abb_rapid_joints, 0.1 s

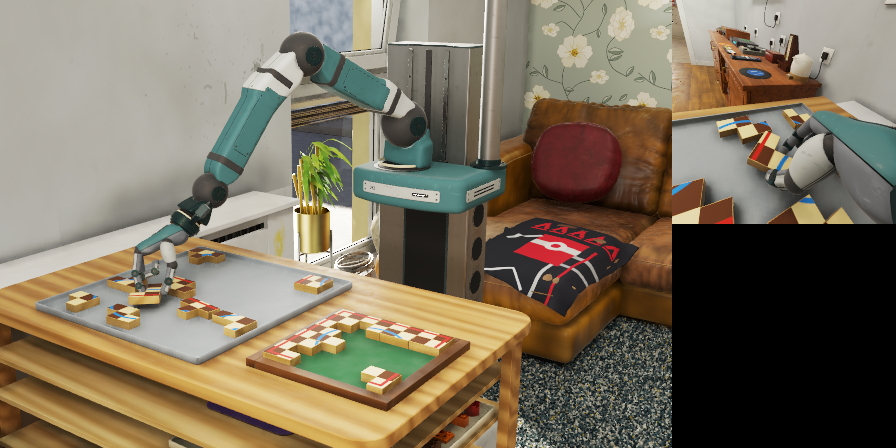R joints 19 53 92 -10 41, 717 -185 34, 36 30 -88, 64 -77 0, 15, tips 16 26 124, 15 66 125, 7 45 64. Torso joints 561. Base. Camera 1786 1024 610, -79 -56 -27, -58 82 0
MoveAbsJ [18.5,52.7,92.3,-10.3,41.1], vmax, fine, tool0;
g_MoveTo 14.5;
Set_thumb [15.6,25.9,124.3];
Set_index [15.4,66.1,125.5];
Set_middle [6.8,44.6,64.0];
Set_torso [561.0];
Set_base [0.0,0.0,0.0];

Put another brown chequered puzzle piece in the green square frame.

MoveAbsJ [17.0,49.0,92.5,-4.3,35.2], vmax, fine, tool0;
g_MoveTo 0.1;
Set_thumb [15.9,32.5,123.3];
Set_index [16.1,59.8,124.2];
Set_middle [6.8,44.6,63.9];
